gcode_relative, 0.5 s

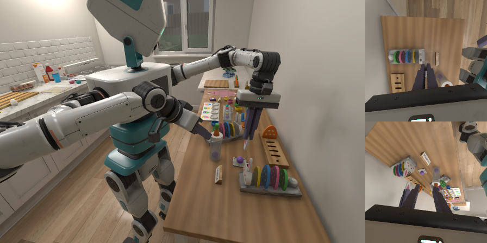R 389 -38 269, 18 68 -71, -97 26 0, 44. L 520 80 233, -4 -11 -99, -87 -49 9, 7. Base. Camera 617 -485 591, -50 72 -48, 84 55 -4

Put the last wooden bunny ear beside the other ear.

T2 G91 G1 X16.8 Y3.3 Z-64.6 A5.6 B-1.3 C-6.8 S0.0
